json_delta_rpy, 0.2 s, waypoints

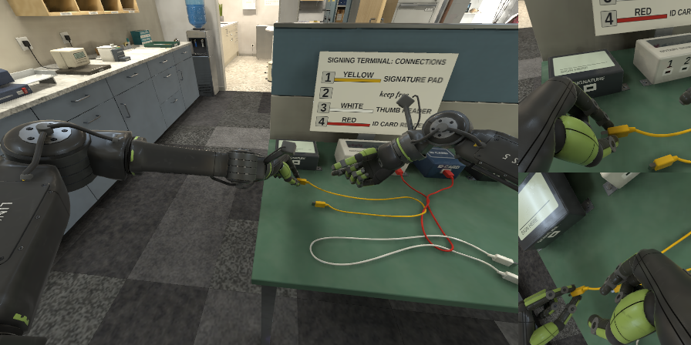R 539 -155 125, -8 94 -33, 49 -26 -83, 16, tips 15 25 124, 15 69 125, 6 44 74, -10 40 66, -22 39 59. L 562 -59 65, 9 -62 -78, -99 2 -13, 0, tips 15 -35 124, 17 -55 126, 6 -44 66, -10 -41 59, -21 -41 53. Base. Head 5 39. Camera 108 6 453, 77 7 -63, 9 -100 0

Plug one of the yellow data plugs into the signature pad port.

{"right": {"position": {"x": 0.4, "y": 0.2, "z": 0.0}, "thumb": {"thumb_x": -0.2, "thumb_y": 0.2, "thumb_z": -0.1}, "index": {"index_x": -0.5, "index_y": 0.1, "index_z": -0.2}, "middle": {"middle_x": 0.0, "middle_y": -0.3, "middle_z": -0.2}, "ring": {"ring_x": 0.0, "ring_y": -0.1, "ring_z": 0.0}, "little": {"little_x": 0.4, "little_y": 0.0, "little_z": -0.6}}, "left": {"position": {"x": -7.0, "y": -7.1, "z": 16.3}, "rotation": {"roll": -0.9, "pitch": -7.1, "yaw": -6.0}, "thumb": {"thumb_x": 1.0, "thumb_y": -7.0, "thumb_z": -2.0}, "index": {"index_x": 0.0, "index_y": 8.0, "index_z": -3.0}, "middle": {"middle_x": 0.0, "middle_y": -1.0, "middle_z": -0.8}, "ring": {"ring_x": 0.0, "ring_y": -0.8, "ring_z": -0.6}, "little": {"little_x": 0.5, "little_y": -0.2, "little_z": -0.3}}, "head": {"pan": -0.1, "tilt": 0.0}}
